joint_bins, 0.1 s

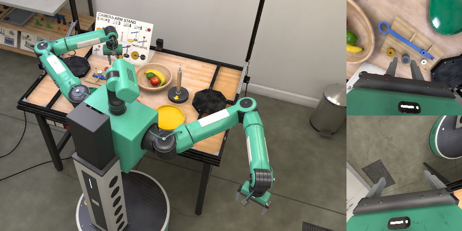R joints 105 32 74 115 75 92 30, 80 -683 186, 0 0 -100, 0 100 0, 110. L joints 102 73 -95 111 -84 95 -106, 507 417 136, 0 0 -100, -59 81 0, 37. Torso joints 477. Base. Camera -740 -764 1584, 57 34 -75, 55 -84 4

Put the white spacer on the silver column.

128 128 128 128 128 128 128 255 124 136 129 125 125 126 117 86 127 128 128 128
